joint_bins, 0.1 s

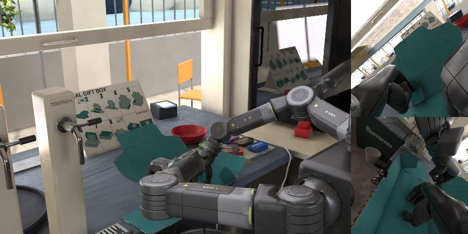R joints 105 17 -128 70 -27 42 117, 542 -28 17, 0 0 -100, 14 99 0, 28, tips 15 26 123, 21 69 125, 4 70 125, -12 71 122, -28 74 109. L joints 86 28 -96 91 23 -65 88, 637 90 60, 42 0 -91, -90 -6 -42, 0, tips 21 -44 80, 18 -43 123, 6 -43 75, -10 -40 66, -22 -39 60. Torso joints 379. Base. Camera -378 930 729, 70 -64 -31, -68 -73 -2

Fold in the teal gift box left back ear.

128 128 128 128 128 128 128 83 128 128 128 128 128 128 128 128 128 128 128 128 128 128 128 129 130 129 130 130 129 126 0 128 128 128 128 128 128 128 128 128 128 128 128 128 128 128 128 128 128 128
